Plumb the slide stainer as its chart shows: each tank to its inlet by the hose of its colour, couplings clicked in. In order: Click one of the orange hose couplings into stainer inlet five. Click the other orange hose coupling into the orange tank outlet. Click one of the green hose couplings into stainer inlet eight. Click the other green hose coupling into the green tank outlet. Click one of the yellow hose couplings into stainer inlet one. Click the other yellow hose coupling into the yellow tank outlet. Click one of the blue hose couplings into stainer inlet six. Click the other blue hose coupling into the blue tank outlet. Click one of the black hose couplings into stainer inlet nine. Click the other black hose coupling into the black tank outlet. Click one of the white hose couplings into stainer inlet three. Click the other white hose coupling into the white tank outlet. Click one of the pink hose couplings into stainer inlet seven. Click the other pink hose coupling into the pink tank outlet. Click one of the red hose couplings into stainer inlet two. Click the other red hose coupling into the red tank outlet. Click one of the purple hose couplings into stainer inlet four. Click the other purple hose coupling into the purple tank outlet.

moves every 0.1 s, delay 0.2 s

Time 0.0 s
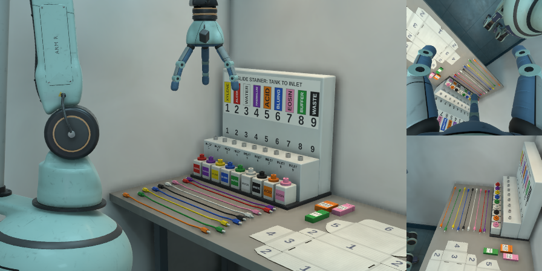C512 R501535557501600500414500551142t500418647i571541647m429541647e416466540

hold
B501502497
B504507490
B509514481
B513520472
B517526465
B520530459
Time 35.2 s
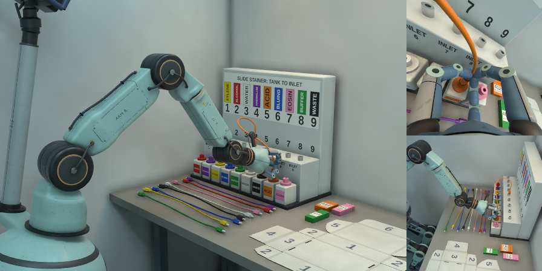C512 R565620678572535560564500423002t500488631i507503632m494504631e471532611

R500496499t500497501i506504501m494503501
R496497497t500499501i501501501m498501501
R491495493t500501500
R485492487i499499500
R480491481t500495500i505503500m495503500
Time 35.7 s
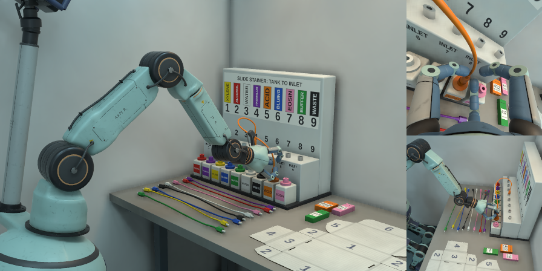C512 R562617676572535560564500423019t500482633i515509633m485509633e469530610

R475494475498500501500t500493500
R472500470495501503500i505503500
R469508463489500503500
R467515458482498503500
R467519457476496502500
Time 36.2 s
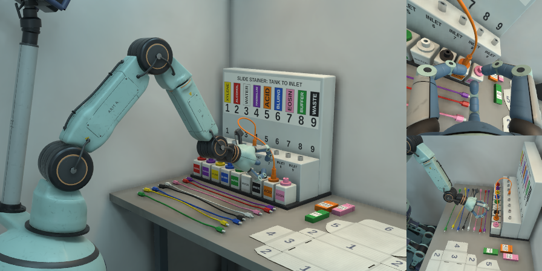C512 R548617662572541556563495423031t500476633i520512633m480512633e461519604

R470518460473493501500
R474516464472490501500
R476515468472489501500
R478514471473487501500
R480512474474485502500
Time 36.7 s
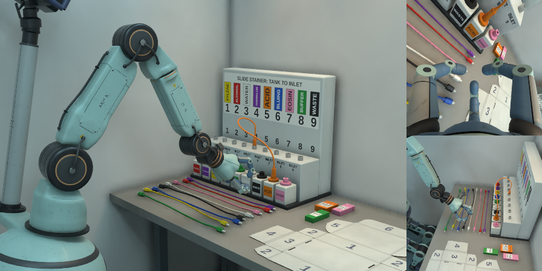C512 R532626641564566540573463443032t500476633i521512633m480512633e452511597

R482511475475484504500
R484510477476483505500
R485510478477483506500
R485509479478481507500
R486508480480480508500
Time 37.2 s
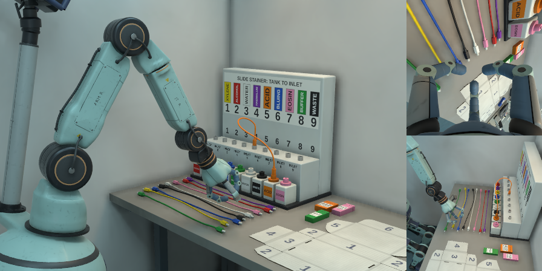C512 R521634626547586521588453493032t500476633i521512633m480512633e448508594

R487509480482480510500
R488509481485480512500
R488509483486478513500
R490511485488478513500
R493514488490479514500
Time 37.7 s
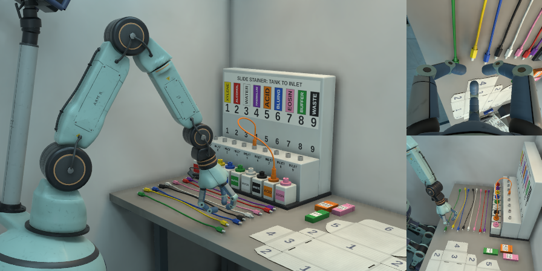C512 R513639615523597507588476540032t500476633i521512633m480512633e449508593

R496515492492481514500
R498514496495484512500
R499510499497489508500
R500506500499493505500
R500503500500496503500
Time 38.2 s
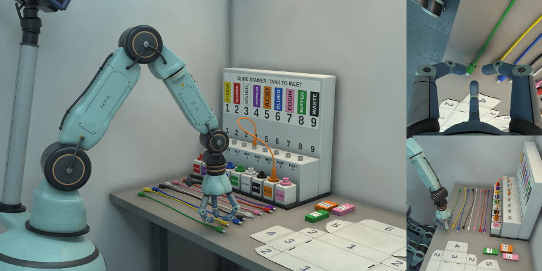C512 R511645612503600501576498565032t500476633i521512633m480512633e459514596

hold
hold
hold
R499505503499500500500
R498510506
R498513507
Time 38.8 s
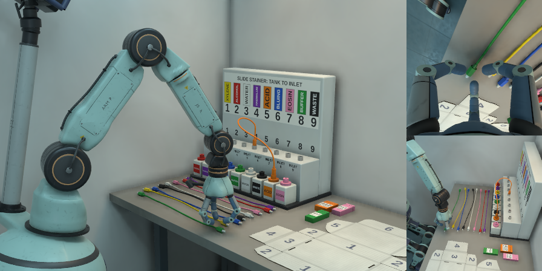C512 R511646612500600501574500568032t500476633i521512633m480512633e460516596

R498513506t500507500i495497500m505497500
R499513503i491494500m509495500
R500510501i494496500m505497500
R500506500t500504500i495497500m505497500
Rt500503500i497499500m503498500
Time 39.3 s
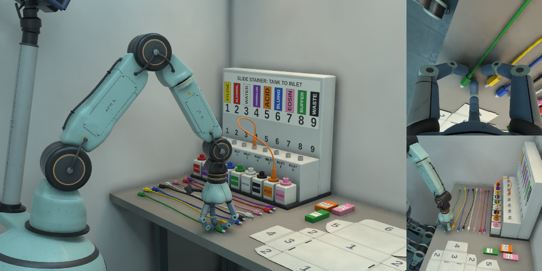C512 R510653615500600500574500568018t500482633i514508633m486508633e464519599

Rt500499500i499500500m501500500
R499502500499500500500t500502498i495497497m505497497
Rt500506496i491495494m509495494
R500502500500500500500t500508495i489494492m511493492
Rt500506497i493496495m507495495
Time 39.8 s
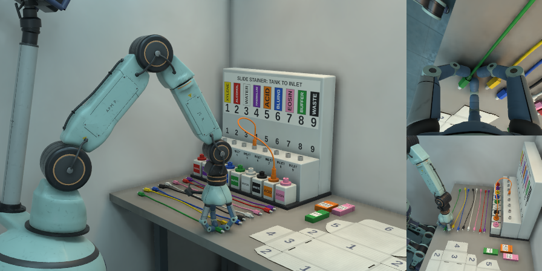C512 R510654615500600499574500568012t500484632i510506631m488507632e464520599

Rt500502500i498498499m501498500
Ri499499500m499499501
Rm500499501
R500499500t500503499i496497498m502498499
R499495500501503497500t500506498i493495496m505496497
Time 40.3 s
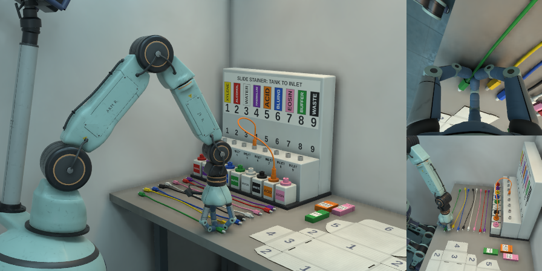C512 R510654615500600499574500568004t500486631i507505630m494505629e464520599

R499490500502506493500
R499482500504510489500t500506497
R500474500506515486500m505496497
R501467499509519483500t500506497i493495495
R503464500512520482500
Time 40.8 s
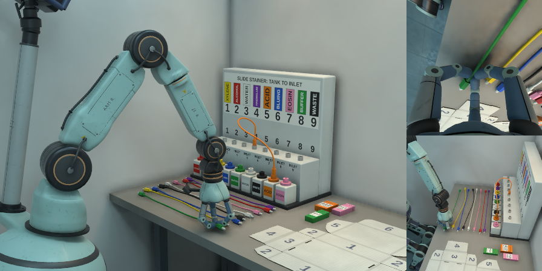C512 R510646615516599504582485555003t500487632i507504631m495505630e455512596

R506463500515521483500m505495496
R509462500517521484500t500507496i492495495
R512463499517520485500
R514464500518519487500
R516465501519518488500t500508495i490494493m507494494
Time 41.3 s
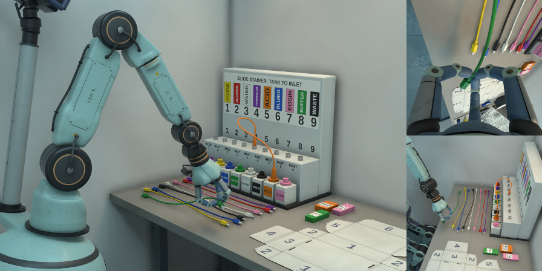C512 R515626615549585517585448512002t500487632i507504631m495505630e437502588

R517464501520517488500t500508496i491495494m506494495
R517463500521516489500t500507496i492495494m505495495
R517462500522514490500t500509495i490494493m507494494
R519459501523513489500t500507496i492495494m506494495
R521459503523512489500t500509495i490494493m507493494
